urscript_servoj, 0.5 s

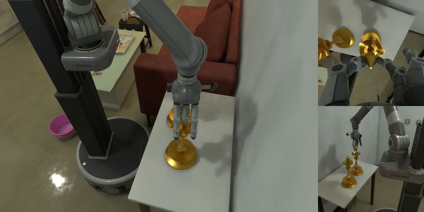R joints 55 33 26 105 -33 54 54, 500 -307 1046, 0 0 -100, 2 -100 0, 27, tips 0 -27 175, 30 95 176, 0 23 177, -30 102 174. Torso joints 874. Base. Camera 466 -830 1672, -8 66 -74, 100 8 -4
servoj([0.9677, 0.5748, 0.4496, 1.8257, -0.5755, 0.9487, 0.9410])
rq_move(210)
set_thumb([0.000, -0.027, 0.175])
set_index([0.030, 0.095, 0.176])
set_middle([0.000, 0.023, 0.177])
set_ring([-0.030, 0.102, 0.174])
set_torso([0.874])
set_base([0.000, 0.000, 0.0000])

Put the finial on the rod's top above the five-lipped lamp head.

servoj([0.9591, 0.5956, 0.4381, 1.8310, -0.5772, 0.9186, 0.9573])
rq_move(235)
set_thumb([0.000, -0.007, 0.167])
set_middle([0.000, -0.006, 0.165])
set_ring([-0.030, 0.108, 0.170])
set_base([0.000, 0.000, 0.0001])
